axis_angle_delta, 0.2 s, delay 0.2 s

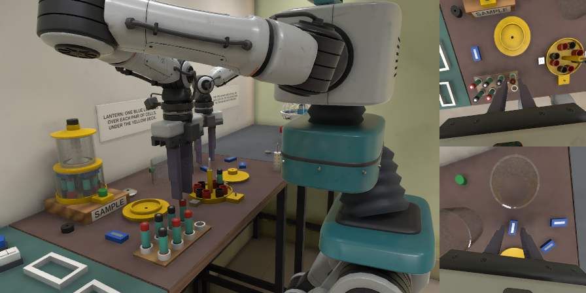R 502 -183 44, 0 0 -100, -42 -91 0, 42. L 332 188 90, 0 0 -100, 0 -100 0, 29. Base. Camera -83 740 367, 48 -84 -25, -87 -49 -2

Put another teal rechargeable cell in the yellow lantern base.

right position: 0.0 0.0 0.0
left position: 0.1 0.0 -0.8; rotation: 0.90 -0.43 0.04 0.1
base: 0.0 0.0 0.0
